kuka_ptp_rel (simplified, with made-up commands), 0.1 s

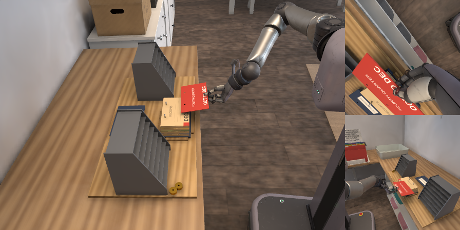R joints 85 74 59 132 10 51 88, 467 -194 865, 99 10 -11, -11 -2 -99, 0, tips 13 36 104, 20 45 104, 5 45 104, -8 36 47. Torso joints 766. Base. Camera 419 772 1561, 15 -76 -64, -99 -15 -6

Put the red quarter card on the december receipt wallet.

PTP_REL {A1 -0.42, A2 -2.71, A3 0.37, A4 0.03, A5 0.16, A6 2.30, A7 1.39}
